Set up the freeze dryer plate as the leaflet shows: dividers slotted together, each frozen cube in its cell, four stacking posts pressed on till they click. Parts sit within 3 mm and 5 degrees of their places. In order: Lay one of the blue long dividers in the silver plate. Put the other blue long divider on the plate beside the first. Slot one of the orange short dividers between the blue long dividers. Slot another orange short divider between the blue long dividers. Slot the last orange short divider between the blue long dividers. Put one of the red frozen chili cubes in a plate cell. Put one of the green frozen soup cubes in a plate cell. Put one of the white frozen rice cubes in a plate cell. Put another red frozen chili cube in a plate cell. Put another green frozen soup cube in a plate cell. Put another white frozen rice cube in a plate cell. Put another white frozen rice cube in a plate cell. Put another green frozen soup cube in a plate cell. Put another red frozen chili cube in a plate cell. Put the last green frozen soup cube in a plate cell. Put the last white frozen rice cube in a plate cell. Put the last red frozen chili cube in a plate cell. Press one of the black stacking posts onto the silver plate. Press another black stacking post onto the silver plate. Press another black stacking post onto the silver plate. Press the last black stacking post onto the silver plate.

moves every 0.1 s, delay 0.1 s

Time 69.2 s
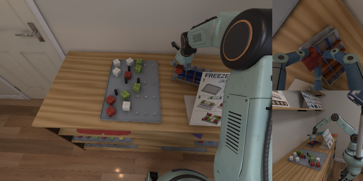C556 R570646392515593533598482507040t500470647i520512645m474516647e557539298

R553499509t500505498i501500500m504495498
R554500509500499499500t500506498i497498499m507494497
R553500509t500507498i495497498m509493497
R553500509t500509498i493496498m511491496
R551501508t500509497i495497498
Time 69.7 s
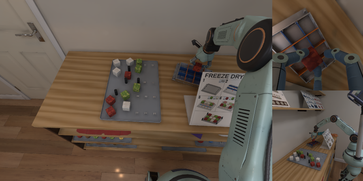C556 R600646397515593533598481509040t500470647i520512645m474516647e571546302

R548502508500499500500t500508497i498499499m508490496
R537507506t500506498i502501501m504491498
R522514504t500505499i504503502m502492499
R509513502t500504499i505503502m502494499
R502506501501500499500t500503499i505503501m502495499
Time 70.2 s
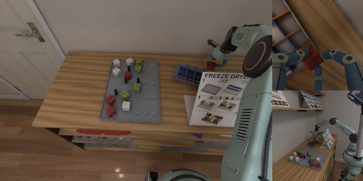C556 R621650400514593533598482510038t500470647i518510644m475516647e582557305

Ri504502501m502496499
Rt500503499
Rt500505499i500500501m504495498
Rt500507498i497498499m507493497
Ri496498498m508493497
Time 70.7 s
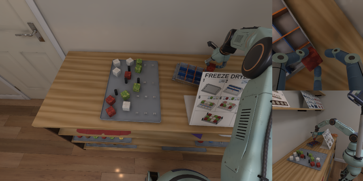C556 R622651401515593534598481510042t500470647i523513646m473516647e582558306

R500504499501500500500t500506498m506494497
R499512498503500500500t500505499i501500500m505494498
R499517498504500500500t500504499i502501501m504494498
R499517499t500505499i501501501
R500516500
